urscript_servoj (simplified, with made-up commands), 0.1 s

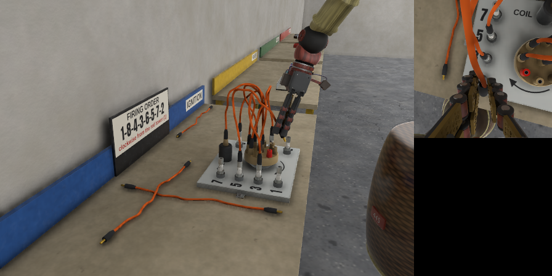R joints 55 -13 73 84 31 36 -74, 363 -334 205, 29 11 -95, -9 -99 -14, 13. Torso joints 401. Base. Camera 618 663 572, -3 -93 -37, -100 2 1
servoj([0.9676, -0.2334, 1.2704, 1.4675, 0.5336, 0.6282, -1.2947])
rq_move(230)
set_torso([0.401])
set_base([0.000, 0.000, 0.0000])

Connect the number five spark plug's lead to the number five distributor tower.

servoj([1.1631, -0.2455, 1.3896, 1.3437, 0.7572, 0.7091, -1.7910])
rq_move(254)
set_base([0.000, 0.000, 0.0001])
